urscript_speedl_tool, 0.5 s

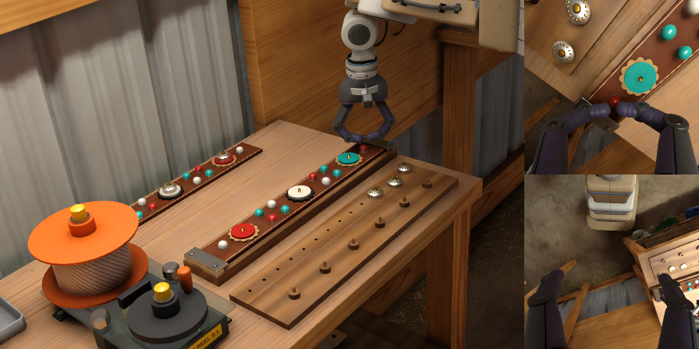R 465 414 1167, 0 100 0, -93 0 -38, 126, tips 0 -74 146, 0 74 147. L 131 670 1271, 0 100 0, -100 0 -4, 6, tips 0 14 129, 0 -9 128. Base. Camera 717, -6 49 87, 99 11 0

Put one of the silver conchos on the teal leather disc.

speedl(in_tool([0.004, -0.001, -0.001, 0.00, 0.00, 0.00]), a=5) # right
rq_move(0) # right
set_thumb([0.000, 0.000, 0.000]) # right
set_index([0.000, 0.000, 0.000]) # right
speedl(in_tool([0.119, -0.114, 0.001, 0.00, 0.00, 0.00]), a=5) # left
rq_move(178) # left
set_thumb([0.000, 0.004, 0.001]) # left
set_index([0.000, -0.003, 0.000]) # left
set_base([0.000, 0.000, 0.000])
